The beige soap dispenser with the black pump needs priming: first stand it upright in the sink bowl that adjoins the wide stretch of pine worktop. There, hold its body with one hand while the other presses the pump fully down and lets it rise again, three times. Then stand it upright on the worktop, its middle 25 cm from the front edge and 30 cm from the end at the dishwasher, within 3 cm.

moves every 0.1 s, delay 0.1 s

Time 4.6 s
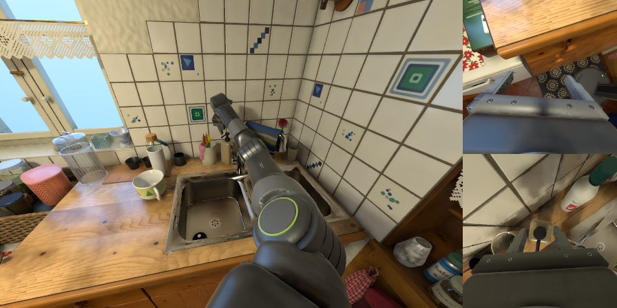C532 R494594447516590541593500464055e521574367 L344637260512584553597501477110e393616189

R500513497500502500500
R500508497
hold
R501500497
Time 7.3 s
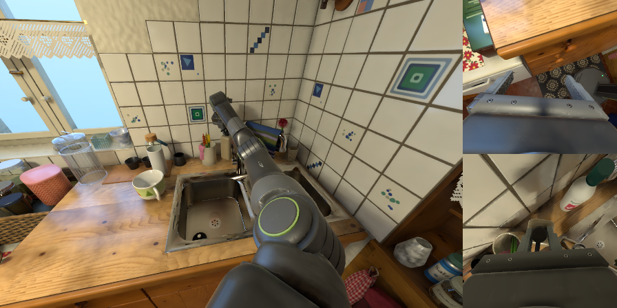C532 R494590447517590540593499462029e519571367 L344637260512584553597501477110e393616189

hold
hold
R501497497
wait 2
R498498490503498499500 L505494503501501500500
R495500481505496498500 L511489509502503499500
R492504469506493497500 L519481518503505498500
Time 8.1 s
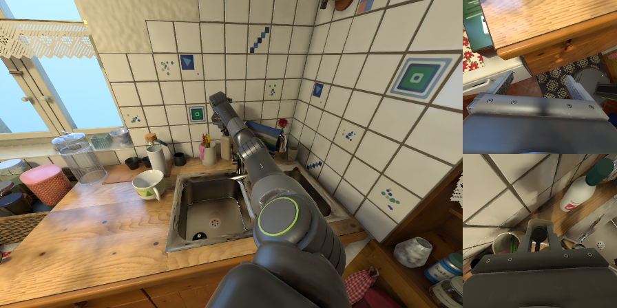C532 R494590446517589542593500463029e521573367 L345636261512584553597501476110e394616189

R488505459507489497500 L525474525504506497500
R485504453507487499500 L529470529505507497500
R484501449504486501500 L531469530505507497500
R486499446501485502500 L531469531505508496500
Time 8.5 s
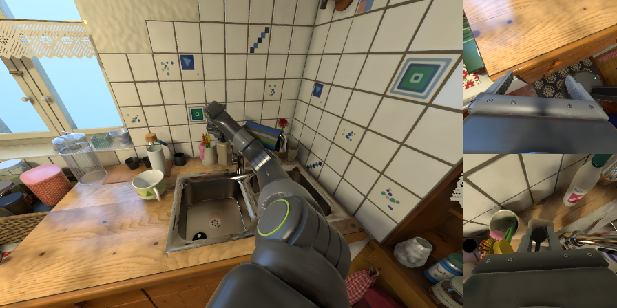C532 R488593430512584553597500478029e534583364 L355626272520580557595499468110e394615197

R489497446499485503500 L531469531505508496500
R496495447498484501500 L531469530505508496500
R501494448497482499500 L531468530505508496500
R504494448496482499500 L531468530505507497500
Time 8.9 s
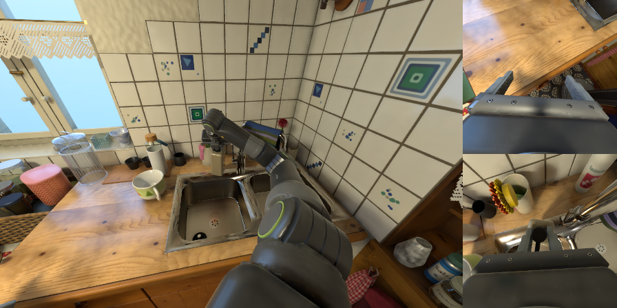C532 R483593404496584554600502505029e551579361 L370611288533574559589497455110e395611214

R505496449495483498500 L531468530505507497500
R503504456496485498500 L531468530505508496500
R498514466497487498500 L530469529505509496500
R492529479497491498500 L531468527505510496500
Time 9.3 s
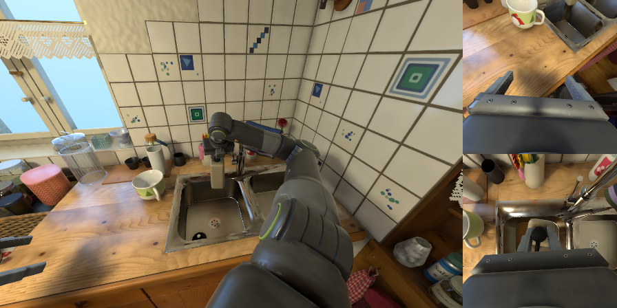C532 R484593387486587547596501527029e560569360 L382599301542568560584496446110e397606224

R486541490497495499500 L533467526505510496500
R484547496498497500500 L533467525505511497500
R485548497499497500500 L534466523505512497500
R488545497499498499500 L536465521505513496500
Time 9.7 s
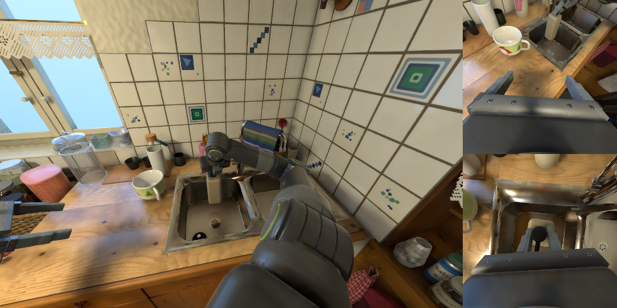C532 R478611381484589542593500536029e554591355 L397584313555561556574496433110e400598237

R491539496499499499500 L536465520505513496500
R495530497499499500500 L535466521505512496500
R499522498 L534466521505512496500
R501514498 L533467521505512497500
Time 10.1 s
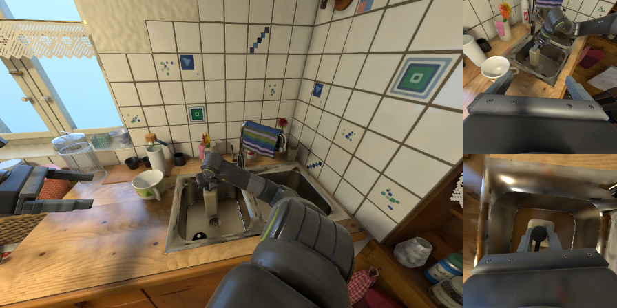C532 R474629381484590540592500538029e548611346 L412569324569554548559497419110e404586248

R501508498 L531470519504510497500
R501504498 L523477513503508497500
R500501498 L514485507503505498500
R500500498 L507492501
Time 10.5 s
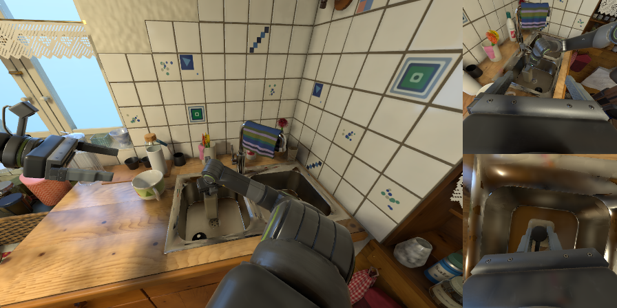C532 R474635381483590540592500539029e548615342 L425556333579547538544499410110e408571257

hold
L500499498500500500500
hold
hold
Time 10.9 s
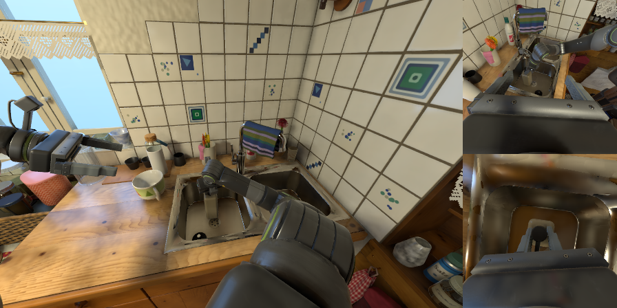C532 R474635381484590540592500539029e548615342 L427555334580547538543500410110e409570258

hold
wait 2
L500499496
hold
hold
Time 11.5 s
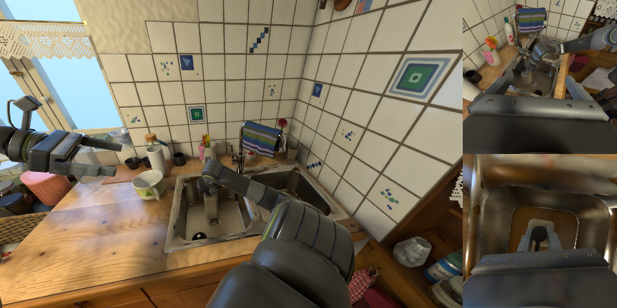C532 R474635381483590540592500539029e548615343 L426555334580547538543500410110e409571258

hold
R500501499500500500540
R500501499500500500540
R500501499500500500540 L501499498
R500501499500500500540
R500501499500500500540
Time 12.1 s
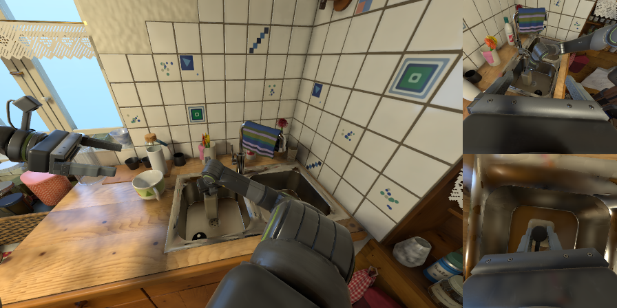C532 R474635381483590540592500539031e548615343 L426555334580547538543500410110e408571258

R500500499500500500540
R501499498500500500540
R501499497500500500538
hold
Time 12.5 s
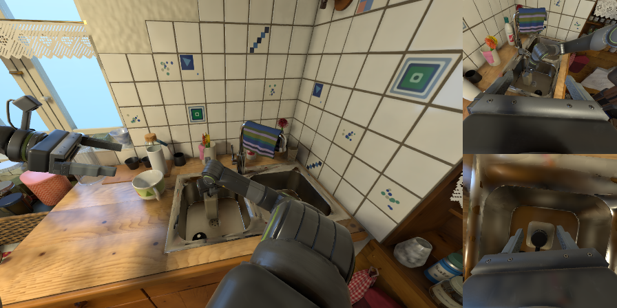C532 R474635381484590540592500539069e548615342 L427555334580547538543500410110e409571257

hold
hold
hold
R501498498500499500500
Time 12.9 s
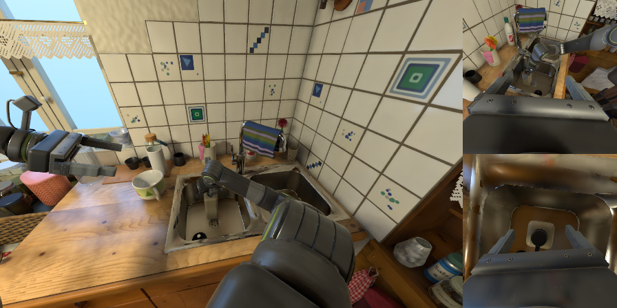C532 R474636381484590540592500539105e548615342 L427555334580547538543500410110e409571257

R501498497501497501500
R503498494501494502500
R505498491502489503500
R505498489503485503500
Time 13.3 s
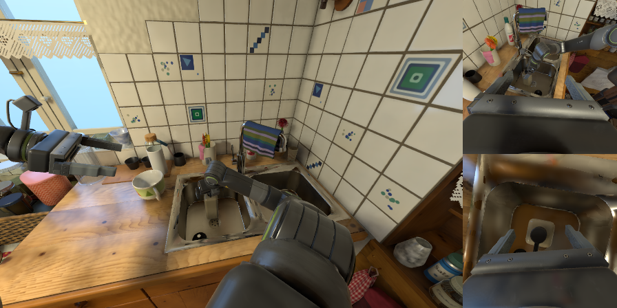C532 R475635379479589540589501545105e551614342 L427555333580547538543500410110e409571257

R505498487503483504500
R505498486503483505500
R506498486503483504500
R506498487503483504500
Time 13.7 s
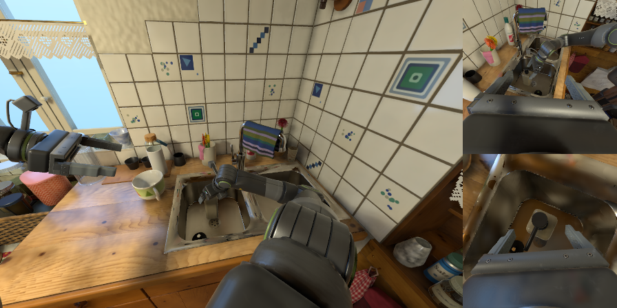C532 R476635374464586537575503566105e565605342 L426555334580547538543500410110e408571257

R505498490504482504500
R504498494504482503500
R504498499504483502500
R503499504504483501500
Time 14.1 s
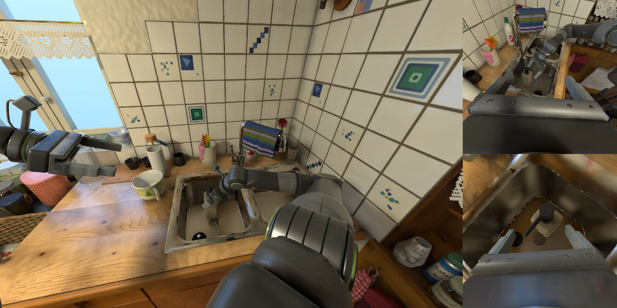C532 R478634371451582530554502584105e577592342 L426555334580547538543500410110e408571258

R503499507505482500500
R503499509505483499500
R503500509505483499500
R502500509505483500500
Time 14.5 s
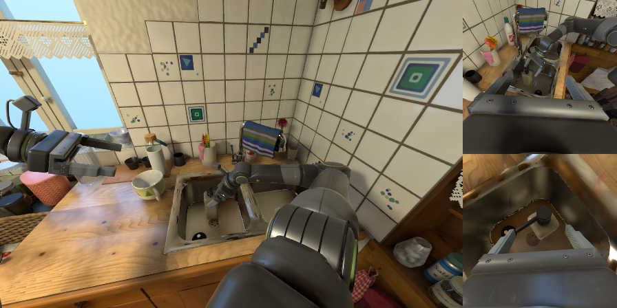C532 R479635375444580521529495595105e580581344 L426555334580547538543500410110e408571257

R502500508505483500500
R502501507504483501500
R499503505502485505500
R495507502499488508500
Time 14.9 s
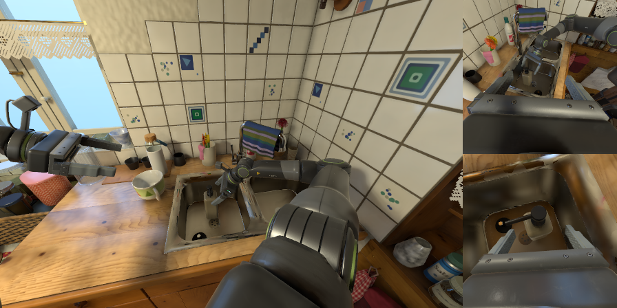C532 R480636379439578511504490599105e580579345 L426555333580547538543500410110e408571257

R492510500496490511500
R490512498494491513500
R490512497494492513500
R490510497495493512500
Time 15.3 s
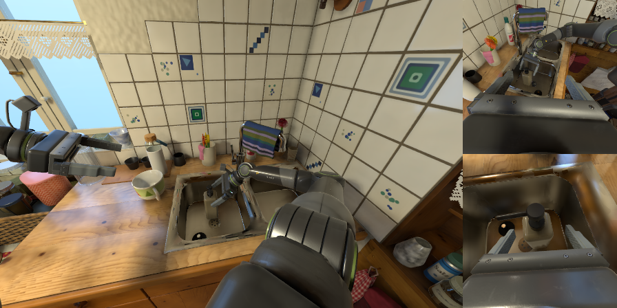C532 R476641380425566495490496599105e578590342 L426555333580547538543500410110e408571257

R493507497496495510500
R496504497497497506500
hold
hold
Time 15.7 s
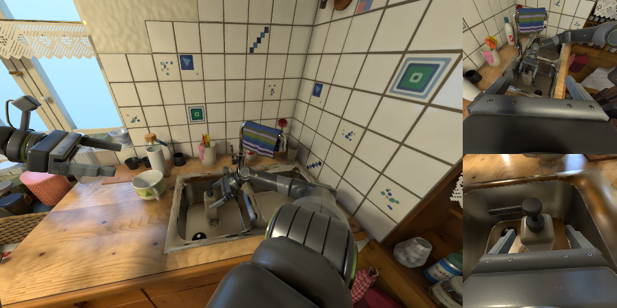C532 R473644379418556486484500599105e574600340 L426555333580547538543500410110e408571257

hold
hold
R501500499
R501500500
R500499500
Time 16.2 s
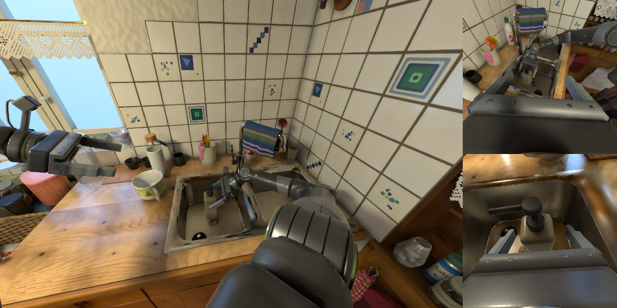C532 R473644380418556487484500599105e573600340 L426555333580547538543500410110e408571257

hold
hold
R501499496500499501480
R501498494500498501460
R501498495500499500460
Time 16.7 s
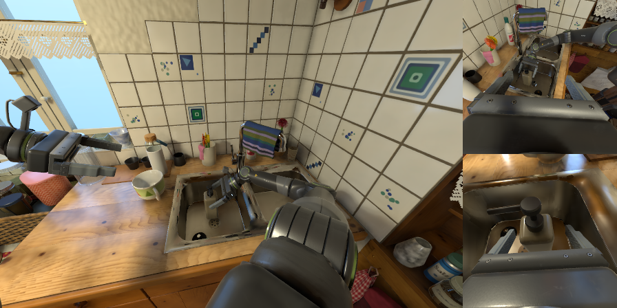C532 R473644380418556486483500599105e573600340 L426555333580547538543500410110e408571257

R501498497500500500460
R501499498501500500460
R500499498501500500460
R500499498500500500460
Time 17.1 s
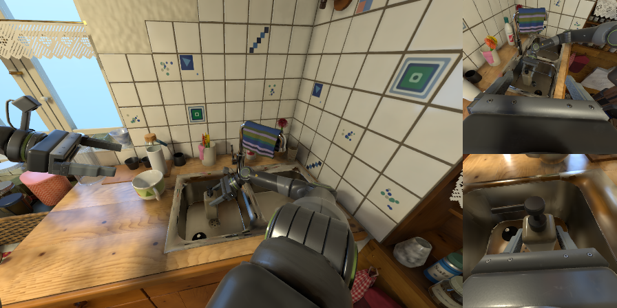C532 R473644379418556486483500598065e574600340 L426555333580547538543500410110e408571257

R500499499500500500490
R500499499500500500490
R500499499500500500490
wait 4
R499496498 L505498500500501499500
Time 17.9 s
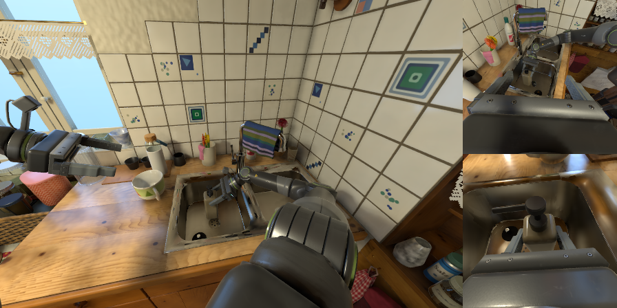C532 R473644379418556485482500598062e573600340 L426555334580547538543500410110e408571257

R498492497 L512497503500503497500
R495486496 L520496507500505494500
R492483494 L526494509499506491500
R486482491500501501500 L531493511499507490500
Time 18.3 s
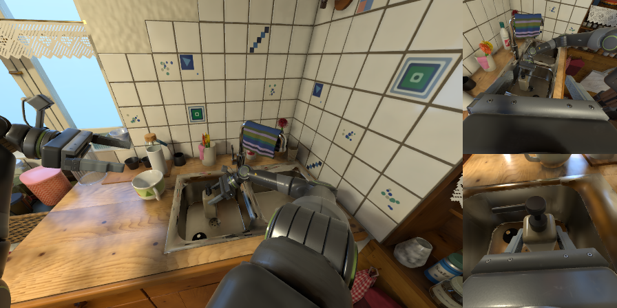C532 R471641378419556486483500598062e574598340 L433554336585541533538496407110e411569259

R481485489 L532493512500507490500
R477489487500501501500 L530493512500506490500
R475492487500502501500 L527494510499506491500
R476494487500502501500 L521495507499505493500
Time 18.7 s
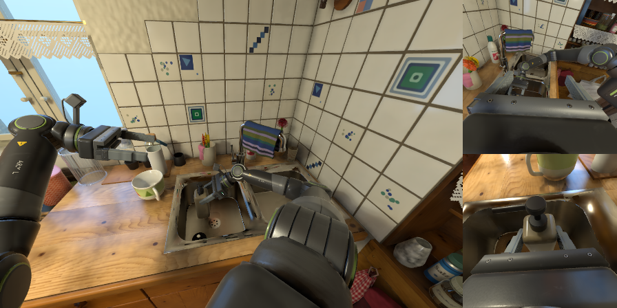C532 R462636373418556487484500599062e570601341 L446551343593528523526490404110e418561264

R479496488500502500500 L514496502500503496500
R485497490 L508497497501501498500
R490497493
R496498496
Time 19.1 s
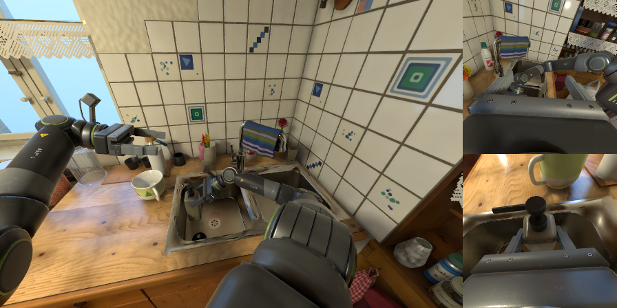C532 R454635370418556489487500599062e564608340 L451550346596522519521488403110e423550267

hold
hold
hold
hold
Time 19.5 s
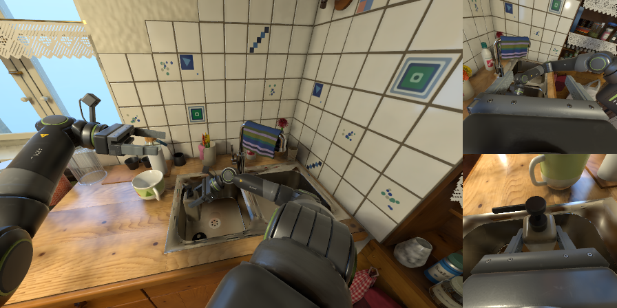C532 R453636369418556489487500599062e563609340 L451550346596522519522488403110e423550267

L502500494
L502501494
R500497498 L502502493
Re498503503 L502504493e501504500
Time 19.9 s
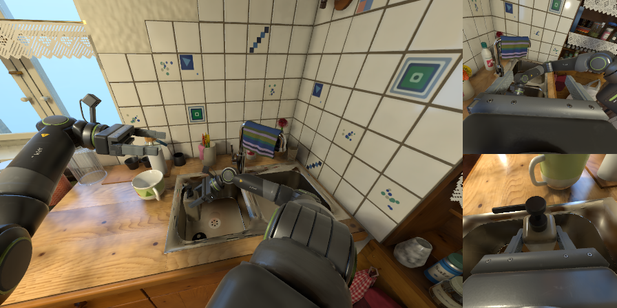C532 R453636369418556489487500599062e563609340 L450551346596522519522488403110e423549267

Re499504505 L502506494e502502500
R501497498e500503505 L502506494e502503500
Re500503505 L502508494e501506500
Re500504506 L502510493e501509500
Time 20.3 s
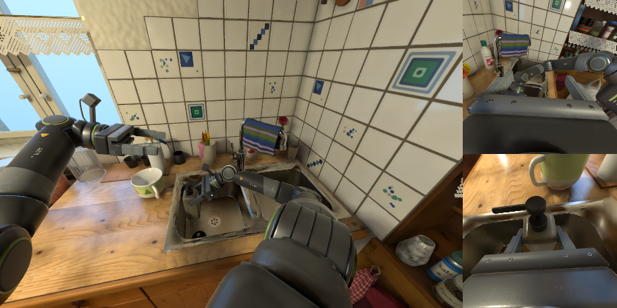C532 R453632369418556489487500599062e563607341 L450550346596522519522488403110e423549267

Re500505507 L502512493e501511500
Re500505507 L502514493e501512500
Re500505507 L502515494e501513500
Re500505508 L503516494e501514500
